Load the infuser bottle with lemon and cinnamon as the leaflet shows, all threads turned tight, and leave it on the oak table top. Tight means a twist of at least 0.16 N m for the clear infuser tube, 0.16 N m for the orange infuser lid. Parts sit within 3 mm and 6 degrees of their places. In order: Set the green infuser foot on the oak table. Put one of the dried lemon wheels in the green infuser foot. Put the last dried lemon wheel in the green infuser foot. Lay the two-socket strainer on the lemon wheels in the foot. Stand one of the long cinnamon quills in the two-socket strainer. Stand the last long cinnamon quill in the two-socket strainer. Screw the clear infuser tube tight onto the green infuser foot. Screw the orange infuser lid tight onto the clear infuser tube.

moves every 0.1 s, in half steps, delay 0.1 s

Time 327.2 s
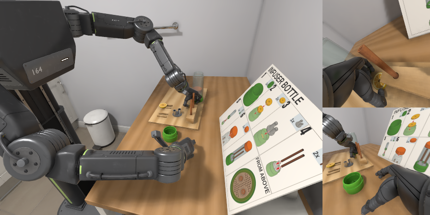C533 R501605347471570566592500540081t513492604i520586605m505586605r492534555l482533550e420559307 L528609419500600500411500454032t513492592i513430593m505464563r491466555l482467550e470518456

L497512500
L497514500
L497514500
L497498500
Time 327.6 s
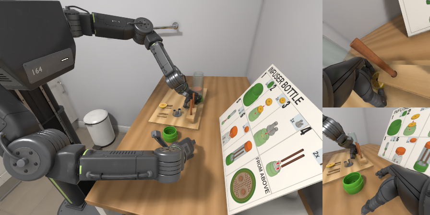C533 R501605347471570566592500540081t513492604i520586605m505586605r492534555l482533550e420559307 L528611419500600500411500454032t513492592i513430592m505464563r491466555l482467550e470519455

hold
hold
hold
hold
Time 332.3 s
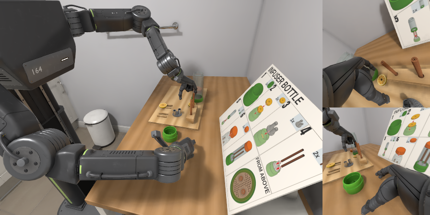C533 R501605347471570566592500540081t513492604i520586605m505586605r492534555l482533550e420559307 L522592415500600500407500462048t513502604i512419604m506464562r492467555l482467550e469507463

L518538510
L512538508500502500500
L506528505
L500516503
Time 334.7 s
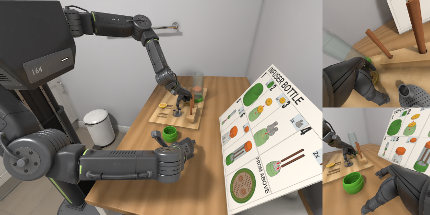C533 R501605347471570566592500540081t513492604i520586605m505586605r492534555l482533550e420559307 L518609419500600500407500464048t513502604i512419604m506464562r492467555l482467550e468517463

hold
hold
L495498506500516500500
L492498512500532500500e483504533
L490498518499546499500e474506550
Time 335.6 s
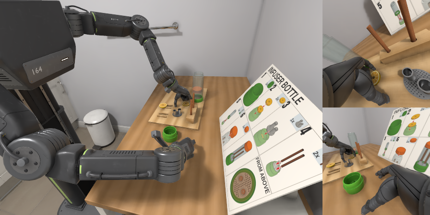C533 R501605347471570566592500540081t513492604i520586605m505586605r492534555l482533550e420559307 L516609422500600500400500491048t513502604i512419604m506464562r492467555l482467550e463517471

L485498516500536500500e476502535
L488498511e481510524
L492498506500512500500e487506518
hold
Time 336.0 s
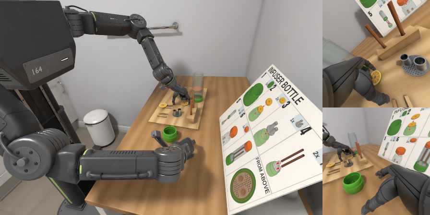C533 R501605347471570566592500540081t513492604i520586605m505586605r492534555l482533550e420559307 L514609425500600500401500512048t513502604i512419604m506464562r492467555l482467550e460516477

hold
L499498499
hold
L500498500t500499498i501503497
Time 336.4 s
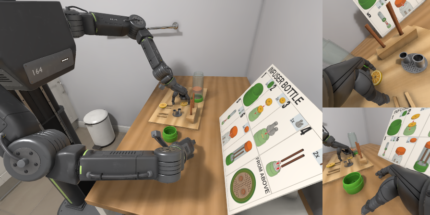C533 R501605347471570566592500540081t513492604i520586605m505586605r492534555l482533550e420560307 L514609425500600500401500514048t513502604i512419604m506464562r492467555l482467550e459517478

L504496501t500495494i501506494
L513494504t500491488i500505494
L519494503t500496494i500504494
L522496506t500496494i500504494
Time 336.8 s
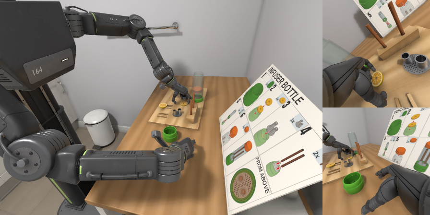C533 R501605347471570566592500540081t513492604i520586605m505586605r492534555l482533550e420560307 L515608426500600500401500514037t513494596i513425598m506464562r492467555l482467550e459516478

L517498505t500499501i500502500
L514502505t500494499i500505500m500500498r500499498l500500498
L507506501t500500501i500500499m499500500r500499500l501500500
L501512501t499498500i500503498m500500499r500500499l500500499
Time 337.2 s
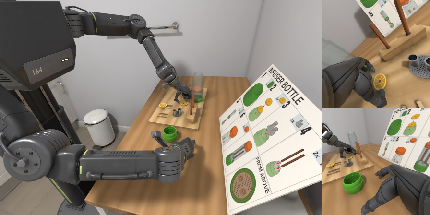C533 R501605347471570566592500540081t513492604i520586605m505586605r492534555l482533550e420560307 L518608427500600500401500514031t513491594i513430596m506463561r492466554l482467549e460516477

L500514500t499497500i500504499m500500497r500500498l500500498
L497514500t500496499i500504499m500500497l501500498
L499510499m500500497r500500498l501499498
L499508499m500500497r500500498l501499498
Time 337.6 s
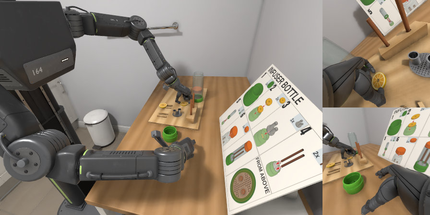C533 R501605347471570566592500540081t513492604i520586605m505586605r492534555l482533550e420560307 L519611427500600500401500514027t513488594i513434594m505463559r492466553l482467548e460518476

Lt500505501i500495500m500500504r500500503l500500503
Lt500505499i500495499
hold
Lt500505498l500500501
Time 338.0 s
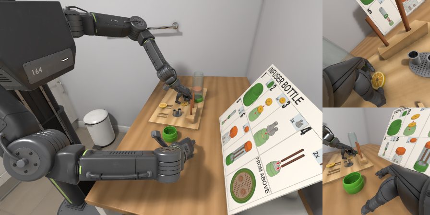C533 R501605347471570566592500540081t513492604i520586605m505586605r492534555l482533550e420560307 L519611427500600500401500514030t513489593i513430593m505464562r492466555l482467550e460518476

Lt500504499
Lt500504499
Lt500498498i500503499
Lt500493499i500505499
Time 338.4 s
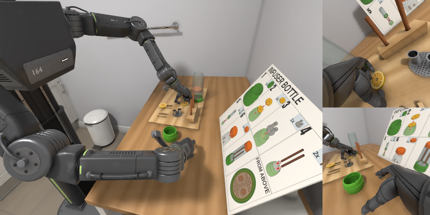C533 R501605347471570566592500540081t513492604i520586605m505586605r492534555l482533550e420560307 L519611427500600500401500514035t513494591i513429592m505463562r492466555l482467550e460518476

hold
Lt501495500i501505500
Lt501495500i501505500
Li501505500
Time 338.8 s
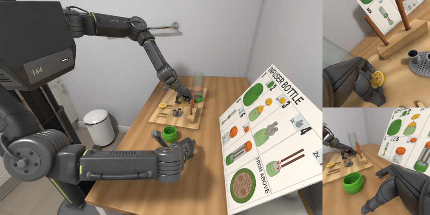C533 R501605347471570566592500540081t513492604i520586605m505586605r492534555l482533550e420560307 L519612427500600500401500514025t513487591i514435591m505463562r492466555l482467550e460518476

Lt500500499i500501500
Lt500497499i500503499m500500498r500500498l500500498
Lm500500497
Lt500496500i500504499r500500497
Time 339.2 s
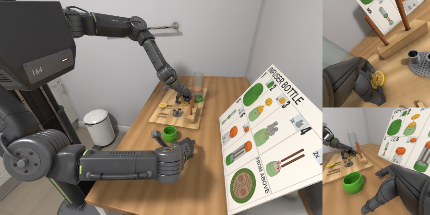C533 R501605347471570566592500540081t513492604i520586605m505586605r492534555l482533550e420560307 L519611427500600500401500514023t513486590i514437591m505463561r492466554l482467549e460518476

Lt500496500m500500497l501500498
Li500505499r500500498
Li501505499m500500497r500500498l500500498
Lr500500498
hold
Lm500499498r500499499l500499499
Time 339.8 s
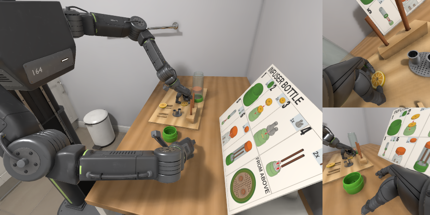C533 R501605347471570566592500540081t513492604i520586605m505586605r492534555l482533550e420560307 L519611427500600500401500514023t513485591i514437591m505463556r492466550l482467546e460518476

L497494500
L497490500
L497482500
L499474499t500494499i500506499r499499499l500499499
L497458497e500474506
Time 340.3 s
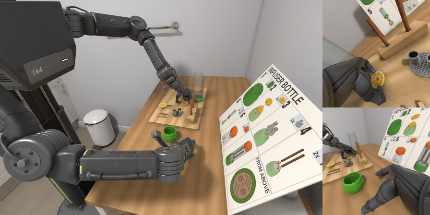C533 R501605347471570566592500540081t513492604i520586605m505586605r492534555l482533550e420560307 L519610427500600500401500514023t513485591i514437591m505462555r492465550l482466545e460518476

L492442491m500500498r500499498l500499498e498464511
L474432466500502500500e499462510
L451432438500504500500t501496499i501504499m500500499e504470501
L431446409500506500500t501495498i501504498e513484485
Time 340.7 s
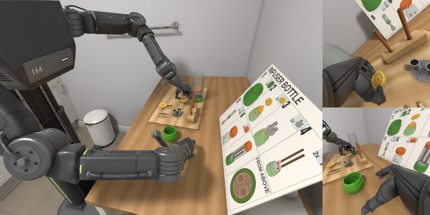C533 R501605347471570566592500540081t513492604i520586605m505586605r492534555l482533550e420559307 L518603426500600500401500514023t513485591i513438592m505462553r492464548l482465543e459513478

L422462390500508500500i501505498m500500501e524500465
L420476377500508500500t500494498i501506498e535508443
L426484369500510500500m500500499e541514427
L437486363500510500500t499495499m500500499e546512412
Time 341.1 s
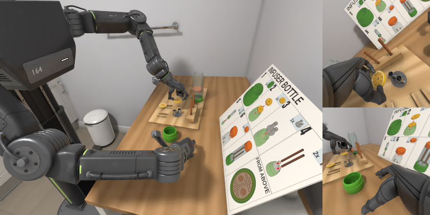C533 R501605347471570566592500540081t513492604i520586605m505586605r492534555l482533550e420559307 L507596410500600500401500517022t514485591i514437592m505462554r492464548l482465543e462511475

L450486358499512501500r499500499e545516398
L464486355499510501500e543516386
L472490354499510501500e537516380
L479506368e528522385
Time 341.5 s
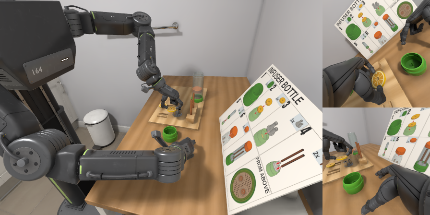C533 R501605347471570566592500540081t513492604i520586605m505586605r492534555l482533550e420559307 L499594388500600500403500523022t513485591i514437592m505462553r491464547l482465543e469514460

L484522389500506500500e517530394
L489536423e507534423
L493540456e500534449
L495532482e497526476
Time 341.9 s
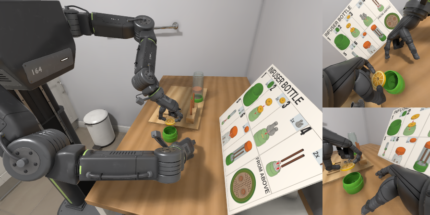C533 R501605347471570566592500540081t513492604i520586605m505586605r492534555l482533550e420559307 L497596369499600500403499526022t513485591i514437592m505462553r491464547l482465543e473517443

Le498514490
Lt500496499i501505498
Lt500498499i500503499m500500502r500500501l501501501
Lm500501503r500501502l501501502
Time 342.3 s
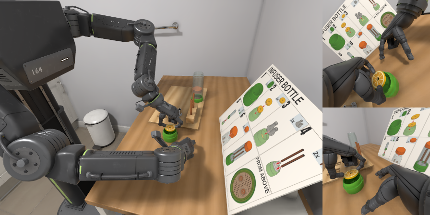C533 R501605347471570566592500540081t513492604i520586605m505586605r492534555l482533550e420560307 L496600367500600500404500527022t513485591i514437592m505462553r491464547l482465543e473520440

Lr500501503
Lm500500502
hold
hold
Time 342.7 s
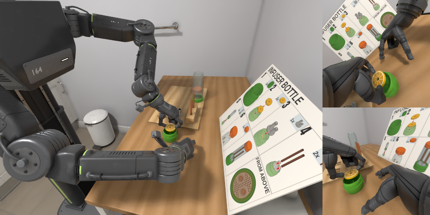C533 R501605347471570566592500540081t513492604i520586605m505586605r492534555l482533550e420560307 L496600367500600500404500527022t513485591i513437592m505463556r491465550l482466545e473520441

L496506502
L495512503
L495518503
L495518503
hold
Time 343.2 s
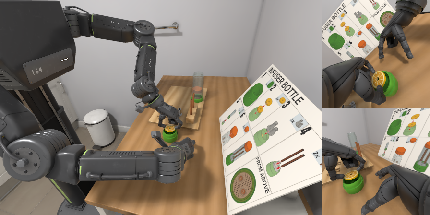C533 R501605347471570566592500540081t513492604i520586605m505586605r492534555l482533550e420560307 L496602367500600500404500526022t513485591i513437592m505463557r491465550l482466545e473522441

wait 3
Ll500500501
Lt500499500i500501500l500500501
Lt500501500i500499500l500500499
Lt500502500i500498500l500500499
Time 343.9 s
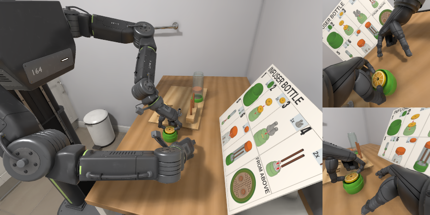C533 R501605347471570566592500540081t513492604i520586605m505586605r492534555l482533550e420560307 L496604367500600500404500527022t513485591i513437592m505463557r491465550l482466546e472523440

Lt500503500i500497500
L497496500t499506501i499493501m500500503r500500502l500500501
L497480503t499506502m500501504r500500503l500500502
L496460510m500501504l500500503
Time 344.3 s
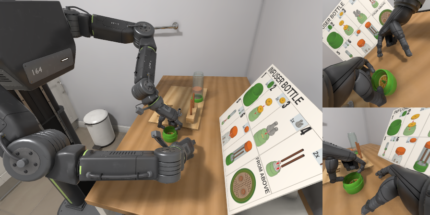C533 R501605347471570566592500540081t513492604i520586605m505586605r492534555l482533550e420560307 L496604367500600500404500527028t513488591i513433592m505463557r491465551l481466545e472523440

L495444536500498500500m500500503l500500501e502464542
L492442568500496500500r500500502l501500501e498454568
L488452600500494500500l501500501e488458594
L487468620500492500500e478464609
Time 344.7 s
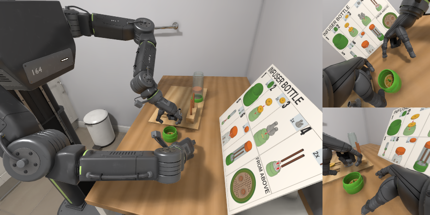C533 R501605347471570566592500540081t513492604i520586605m505586605r492534555l482533550e420559307 L495597371500600500403500526034t513493593i512429593m505463562r491465553l481466547e473518446

L485480631500490500500l500500501e465476617
L486486635500490500500r500501501e456478619
L485488637501490501500e447478616
L485490637501490501500e437480615
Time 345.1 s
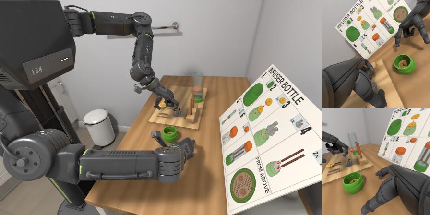C533 R501605347471570566592500540081t513492604i520586605m505586605r492534555l482533550e420559307 L493592391501600499402501521034t512493593i512429593m505463562r491466555l482466549e468513464

L483494635501490501500e428484610
L483502630500490500500e424486603
L485520610
L489538584
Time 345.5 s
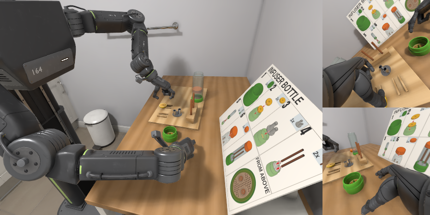C533 R501605347471570566592500540081t513492604i520586605m505586605r492534555l482533550e420559307 L491591412500600500401500516034t512493593i512429593m505463562r491466555l482466549e457510482

L491546551501496501500e469528526
L496546526501498501500
L498532511
hold
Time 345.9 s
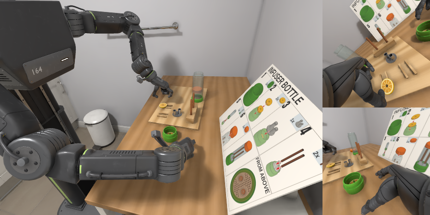C533 R501605347471570566592500540081t513492604i520586605m505586605r492534555l482533550e420559307 L490598423500600500401500514034t512493593i512429593m505463562r491466555l482466549e450513488

hold
hold
hold
L497510497500508500500t500499499
